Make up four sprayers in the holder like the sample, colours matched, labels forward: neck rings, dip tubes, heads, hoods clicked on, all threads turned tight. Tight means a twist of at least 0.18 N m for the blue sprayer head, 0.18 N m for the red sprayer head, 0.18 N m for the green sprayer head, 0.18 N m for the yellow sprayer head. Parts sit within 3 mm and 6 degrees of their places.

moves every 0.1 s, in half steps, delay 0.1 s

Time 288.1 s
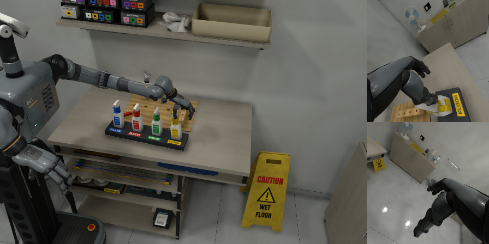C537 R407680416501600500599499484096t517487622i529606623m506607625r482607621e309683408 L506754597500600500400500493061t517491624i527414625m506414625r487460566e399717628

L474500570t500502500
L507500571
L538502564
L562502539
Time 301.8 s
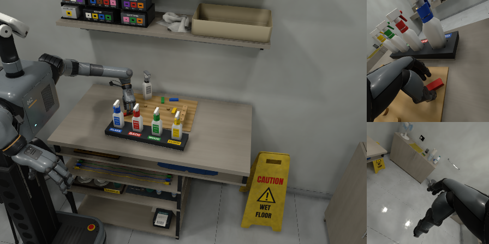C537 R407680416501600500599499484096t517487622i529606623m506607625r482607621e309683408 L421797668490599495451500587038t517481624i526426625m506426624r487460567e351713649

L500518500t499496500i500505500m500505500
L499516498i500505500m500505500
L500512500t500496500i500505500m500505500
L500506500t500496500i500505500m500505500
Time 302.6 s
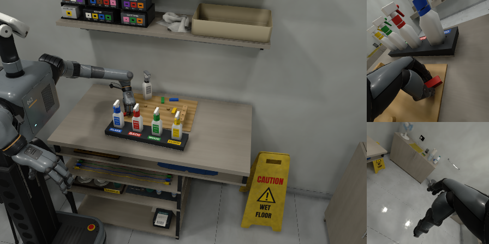C537 R407680416501600500599499484096t517487622i529606623m506607625r482607621e309683408 L421801668491599495450500587019t517473624i525438625m506438625r487460567e353715648

Lt501492498i500503499m500503499
Lt502477492i499509496m500508495r500500498
Lt504463485i499515493m500514492r500500497
Lt505463483i499518492m500516491
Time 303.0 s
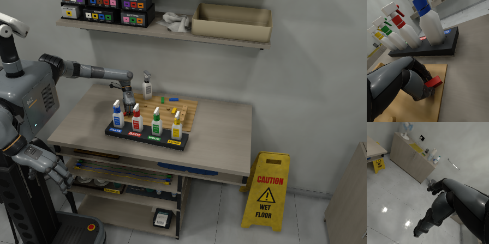C537 R407680416501600500599499484096t517487622i529606623m506607625r482607621e309683408 L421801668490599495450500587015t516471623i525439624m506439624r487460565e353715648

L500500500t505464484m500517491r500500497
Li498519492m500518491r500500497
hold
Lr500500497
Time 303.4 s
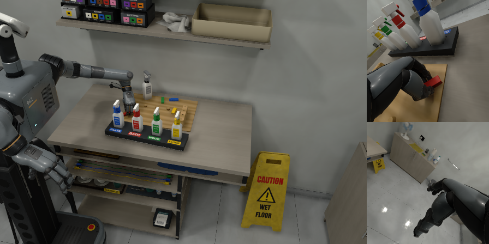C537 R407680416501600500599499484096t517487622i529606623m506607625r482607621e309683408 L421801668490599495450500587015t516470623i525439624m506439624r487460561e353715648

L502496499
L507476495502498499500
L515454490502492499500r500499498
L536440474503484500500
L556434458502476503500e483470514
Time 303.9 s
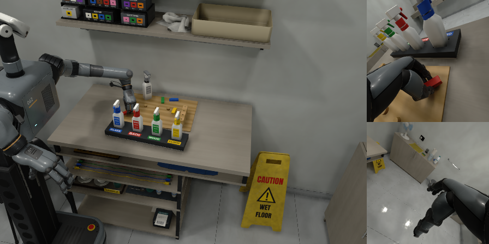C537 R407680417501600500599499484096t517487622i529606623m506607625r482607621e309683408 L423795667491599496447499584015t516470623i525439624m506439624r487459559e348712650

L566434451503472505500r500499499
L569436448503472505500
L569434448505472504500
L566432448505472504500r500499499
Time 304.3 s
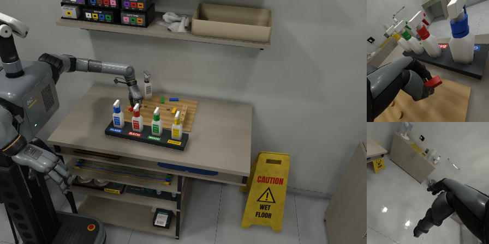C537 R407680416501600500599499484096t517487622i529606623m506607625r482607621e309683408 L437781656488599497431494572015t516470623i525439624m506439624r487458557e348706652

L562430449503474505500
L559428448502476503500
L555426446503476505500
L548426443503474508500
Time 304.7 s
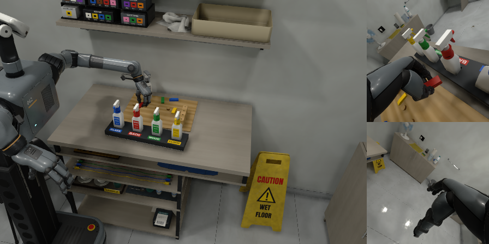C537 R407680416501600500599499484096t517487622i529606623m506607625r482607621e309683408 L450765645485599498419489558015t516470623i525439624m506439624r486457557e353699655

L532426435503472508500e520458510
L509432430503472508500e507456510
L476448426501470509500e487470507
L452470429503470510500
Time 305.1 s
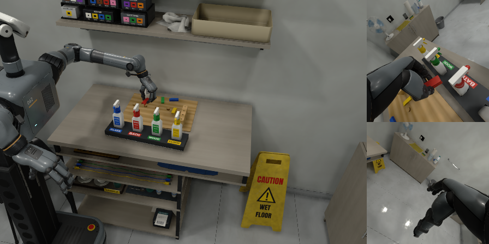C537 R407680416501600500599499484096t517487622i529606623m506607625r482607621e308683408 L455752633480598498411483542015t516470623i525439624m506439624r486457556e356693657

L448488444501478509500
L459498463499486506500
L478502484500492503500
hold
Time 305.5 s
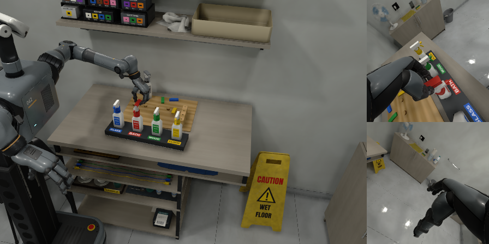C537 R407680416501600500599499484096t517487622i529606623m506607625r482607621e309683408 L445748621475597495406478527015t516470623i525439624m506439624r486457556e349691657

hold
L500500500
hold
L500504500
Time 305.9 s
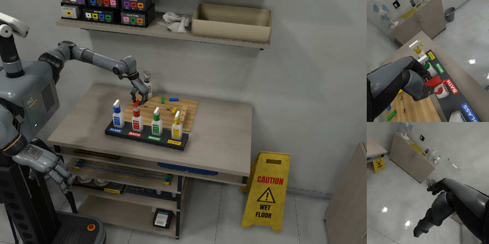C537 R407680416501600500599499484096t517487622i529606623m506607625r482607621e309683408 L445748620475597495406477525015t516470623i525439624m506439624r486457556e349691657

L501510502500498503500t507464484
L501512502
L498510501
L496506501
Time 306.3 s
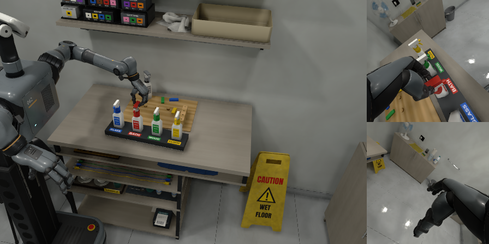C537 R407680416501600500599499484096t517487622i529606623m506607625r482607621e309683408 L445750620474596495406476525015t517470623i525439624m506440624r486457556e349691657

L491502501500500497500
L491500501497500490500
L488502501495500479500
L489504498493500470500
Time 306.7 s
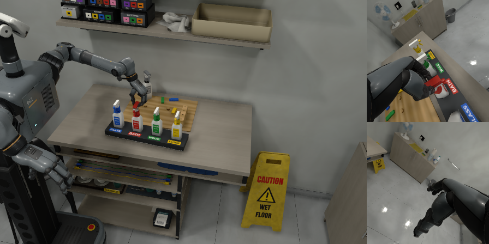C537 R407680416501600500599499484096t517487622i529606623m506607625r482607621e309683408 L443751621479598493405481525015t517470623i525439624m506440624r486457556e346693656

L490504497493500470500
L493506497495500476500
L499508498498500487500
L502508499
